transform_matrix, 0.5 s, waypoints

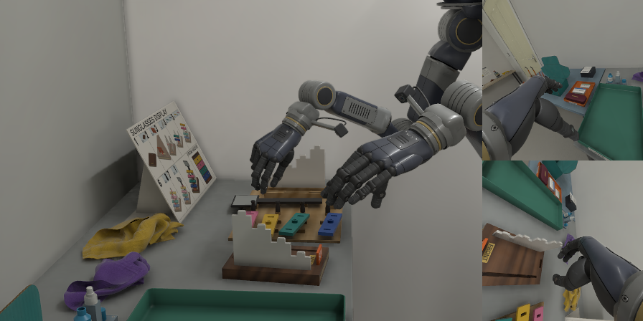R 586 -102 993, 29 -21 -93, 69 72 5, 35, tips 15 22 125, 24 72 126, 6 72 126, -10 40 66, -22 39 59. L 512 352 1100, 46 -15 -87, -80 -49 -34, 96, tips 15 12 123, 21 -106 124, 4 -106 125, -13 -107 122, -28 -104 102. Base. Camera 791 1337 1438, -10 -96 -26, -99 11 -4
right matrix: -0.662 0.690 0.292 0.586 0.659 0.722 -0.213 -0.102 -0.358 0.052 -0.932 0.993; gripper: 0.035; thumb: 0.015 0.022 0.125; index: 0.024 0.072 0.126; middle: 0.006 0.072 0.126; ring: -0.010 0.040 0.066; little: -0.022 0.039 0.059
left matrix: 0.379 -0.801 0.463 0.512 -0.856 -0.494 -0.152 0.352 0.351 -0.339 -0.873 1.100; gripper: 0.096; thumb: 0.015 0.012 0.123; index: 0.021 -0.106 0.124; middle: 0.004 -0.106 0.125; ring: -0.013 -0.107 0.122; little: -0.028 -0.104 0.102
base: 0.000 0.000 0.000

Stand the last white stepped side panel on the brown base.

right matrix: -0.180 0.976 0.121 0.550 0.917 0.211 -0.338 -0.211 -0.355 0.050 -0.933 0.985; little: -0.021 0.039 0.059
left matrix: 0.379 -0.801 0.463 0.512 -0.856 -0.494 -0.152 0.352 0.350 -0.339 -0.873 1.100
